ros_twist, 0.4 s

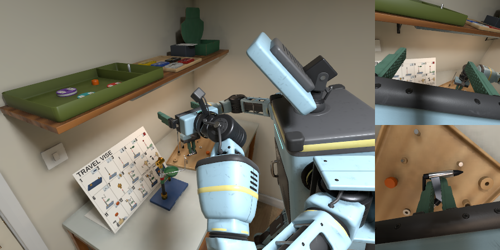R 502 -319 63, -12 13 -98, 76 65 0, 14. L 451 104 526, 73 -67 -7, -68 -74 1, 110. Base. Camera 294 649 782, 20 -85 -48, -98 -21 -4

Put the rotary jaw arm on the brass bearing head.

right_twist: {linear: {x: -0.034, y: 0.093, z: 0.222}, angular: {x: -0.13, y: 0.07, z: -0.93}}
right_gripper: {position: 0.000}
left_twist: {linear: {x: 0.000, y: 0.000, z: 0.000}, angular: {x: 0.00, y: 0.00, z: 0.00}}
left_gripper: {position: 0.110}
cmd_vel: {linear: {x: 0.000, y: 0.000}, angular: {z: 0.000}}
